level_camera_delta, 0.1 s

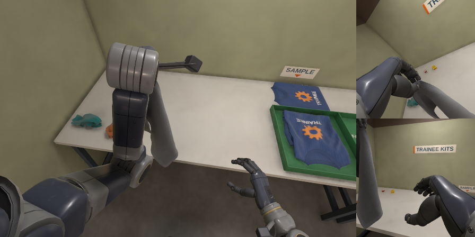R 190 584 241, -58 55 60, 23 -60 77, 62, tips 15 8 124, 20 85 126, 4 85 125, -12 86 121, -28 88 109. L -77 307 409, -5 93 36, 13 36 -92, 0, tips 15 -43 122, 21 -59 125, 4 -57 125, -13 -53 122, -28 -54 109. Base. Head 10 50. Camera 891, 0 77 64, 100 0 0

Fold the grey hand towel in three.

R482499507496498510498t500502500i500500500m500499500r500499500l500499500 L500506495499494500500t504478490i499516494m500508496r501501499l500500500 B500500500
